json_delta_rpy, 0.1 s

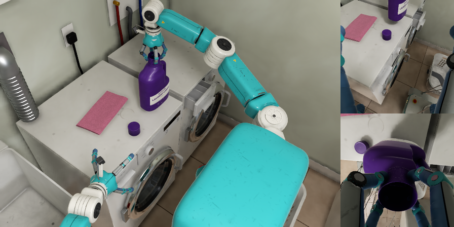R 592 -351 1178, -1 1 -100, -64 -77 0, 44, tips 0 -27 123, 29 0 123, 0 31 123, -29 0 123. L 396 125 1104, 31 -81 -50, -44 -59 68, 126, tips 0 88 113, 88 0 114, 0 -88 114, -88 0 114. Camera -22 452 1983, 35 -55 -76, -82 -57 4

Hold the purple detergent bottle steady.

{"right": {"position": {"x": -7.7, "y": 19.5, "z": 1.3}, "rotation": {"roll": -0.1, "pitch": 0.1, "yaw": 1.1}, "grip": 0.23}, "left": {"position": {"x": -0.7, "y": 4.7, "z": -8.4}, "rotation": {"roll": -2.6, "pitch": -1.4, "yaw": -0.6}}}
